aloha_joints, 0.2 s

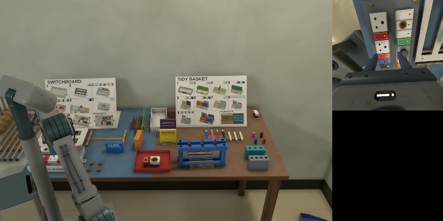R joints -104 26 -10 89 4 66 -59, 2 530 104, 0 1 -100, 47 88 1, 58. Torso joints 318. Base. Camera -20 -776 1064, 37 76 -54, 89 -46 -2
[-1.808, 0.450, -0.173, 1.545, 0.077, 1.147, -1.030, 0.52, 0.318, 0.000, 0.000, 0.000]

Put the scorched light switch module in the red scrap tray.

[-1.829, 0.603, -0.182, 1.291, 0.103, 1.251, -1.006, 0.52, 0.318, 0.000, 0.000, 0.000]
